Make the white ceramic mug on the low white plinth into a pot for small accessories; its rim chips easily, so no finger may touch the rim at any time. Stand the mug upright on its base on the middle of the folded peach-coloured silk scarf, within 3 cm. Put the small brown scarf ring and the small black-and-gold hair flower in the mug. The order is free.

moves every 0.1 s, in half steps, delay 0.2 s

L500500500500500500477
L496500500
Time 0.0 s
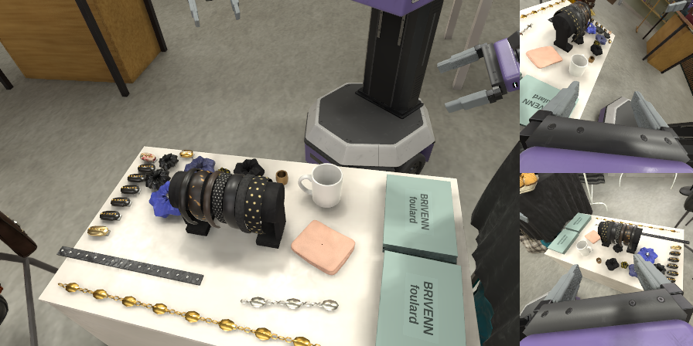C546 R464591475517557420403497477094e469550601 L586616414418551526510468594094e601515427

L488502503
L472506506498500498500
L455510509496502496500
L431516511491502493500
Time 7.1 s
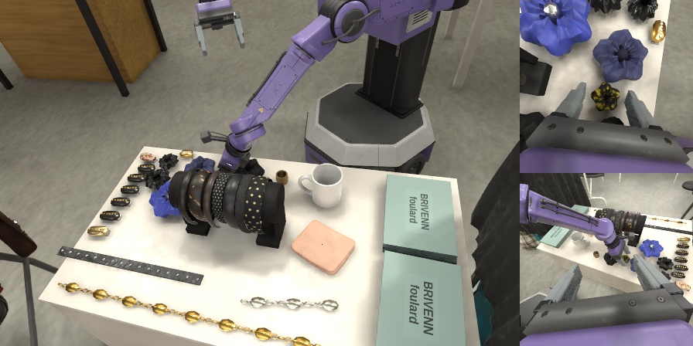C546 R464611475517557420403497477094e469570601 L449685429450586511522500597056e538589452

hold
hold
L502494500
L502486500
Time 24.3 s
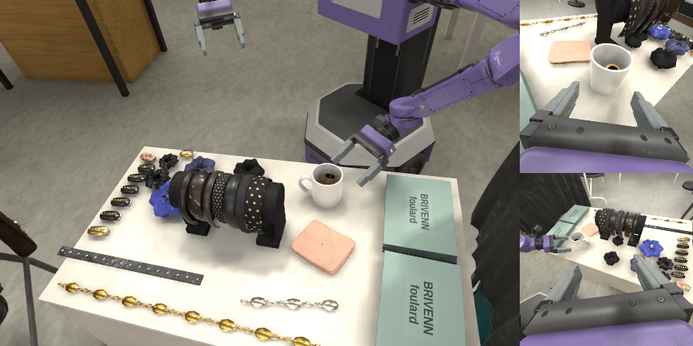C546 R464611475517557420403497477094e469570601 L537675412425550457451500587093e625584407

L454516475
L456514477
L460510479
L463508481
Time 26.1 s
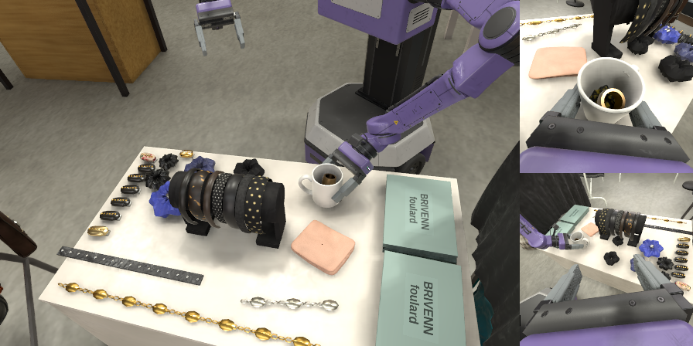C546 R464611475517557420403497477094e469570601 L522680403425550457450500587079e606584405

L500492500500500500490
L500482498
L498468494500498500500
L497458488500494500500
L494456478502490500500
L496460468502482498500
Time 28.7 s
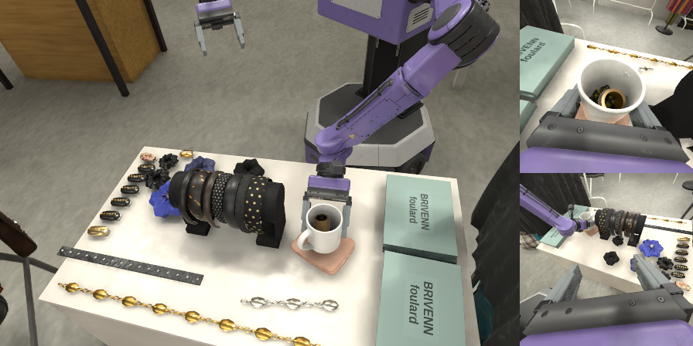C546 R464611475517557420403497477094e469570601 L516674363478551417403500525079e584583408

L500504500
L500508500498502502500
L502512500
L502512500
L502510500498500500500
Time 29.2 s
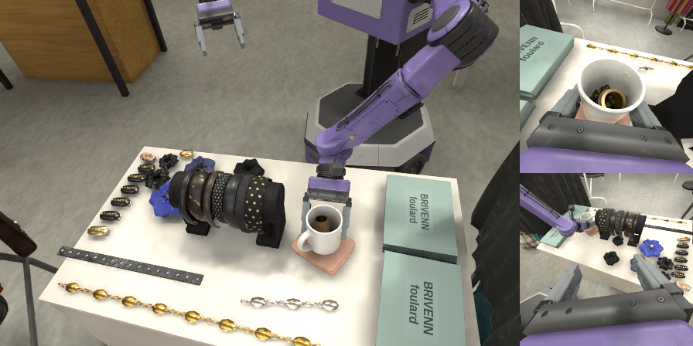C546 R464611475517557420403497477094e469570601 L516675363477550416403500526079e584584408

L500504502
hold
L500500502
hold
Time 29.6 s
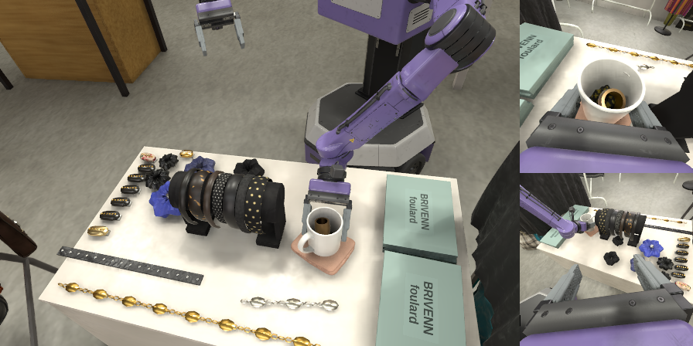C546 R464611475517557420403497477094e469570601 L517676363477549416403500526079e583585408

hold
L500502500500500500515
hold
hold
hold
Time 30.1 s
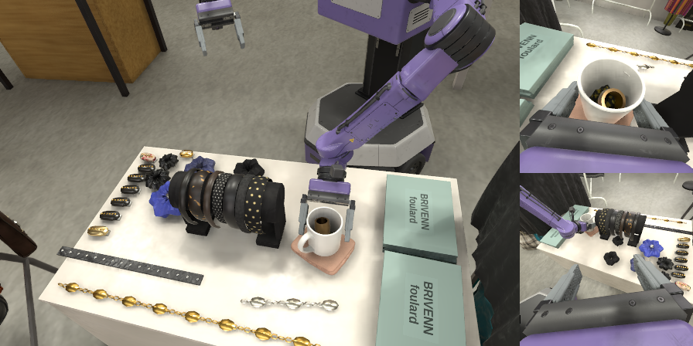C546 R464611475517557420403497477094e469570601 L517677363477549416403500526094e583585408

L500498504
L503498508
L505494518
L508492528
L511486539
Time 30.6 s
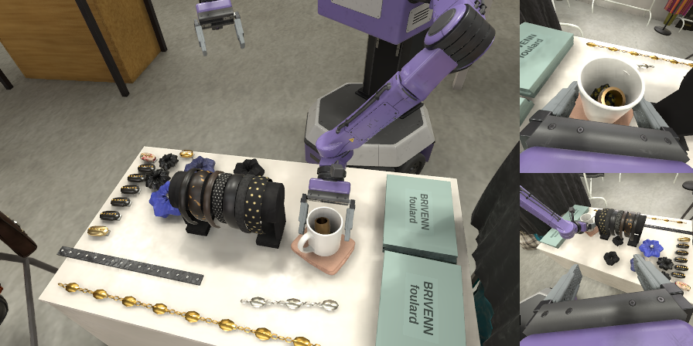C546 R464611475517557420403497477094e469570601 L517677364477549416404500526094e583585408

L514478551
L516470561502500500500
L519460567506500500500
L519452571510500497500
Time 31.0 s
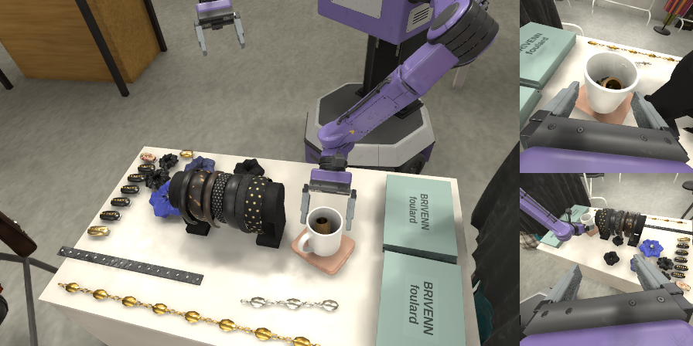C546 R464611475517557420403497477094e469570601 L519674371477549416404500526094e584583408

L519444571518498495500
L519440569522498492500e536442501
L516440561526498492500e544446501
L514448551524500492500e542460501
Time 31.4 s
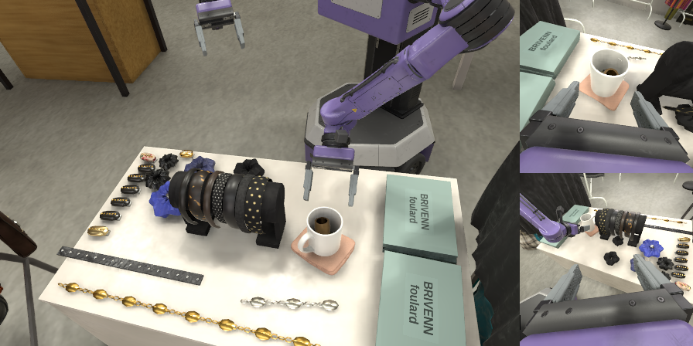C546 R464611475517557420403497477094e469570601 L522666383478555420403500526094e587575408

L509462537520500495500
L506476524
hold
hold
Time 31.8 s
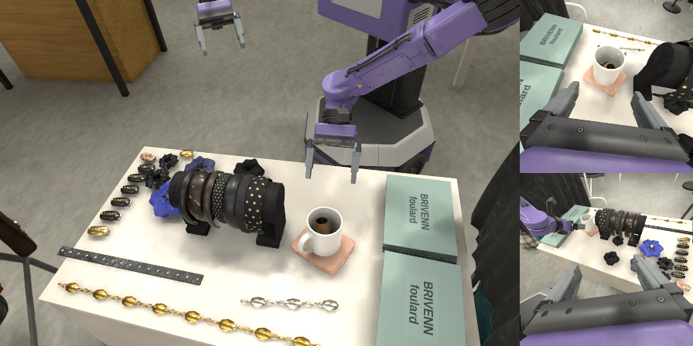C546 R464611475517557420403497477094e469570601 L524658391480566427403500526094e595568408

hold
hold
hold
hold
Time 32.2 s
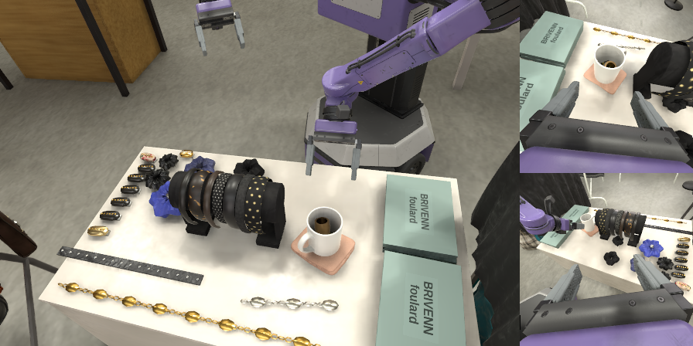C546 R464611475517557420403497477094e469570601 L524657392481567428403500526094e596567408

hold
hold
hold
hold
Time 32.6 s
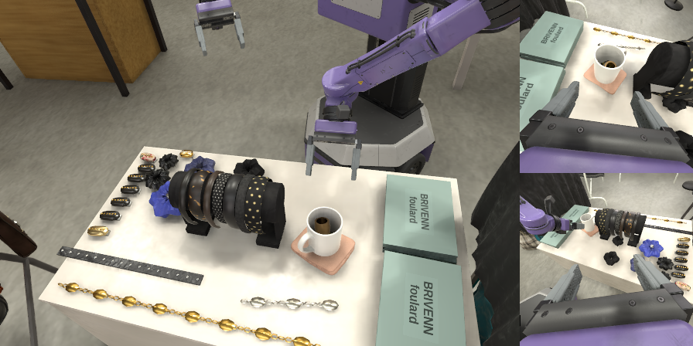C546 R464611475517557420403497477094e469570601 L524657392481567428403500526094e596567408

hold
hold
hold
hold
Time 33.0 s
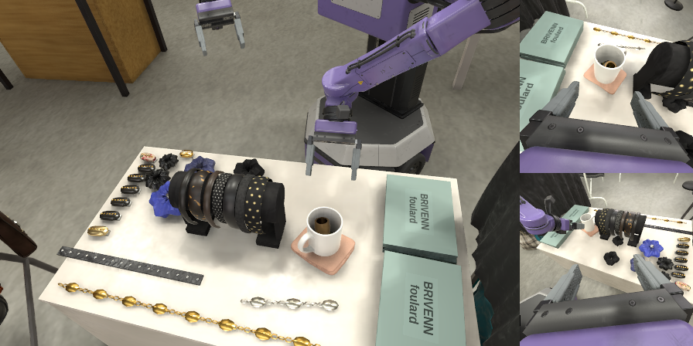C546 R464611475517557420403497477094e469570601 L524657392481567428403500526094e596567408

done
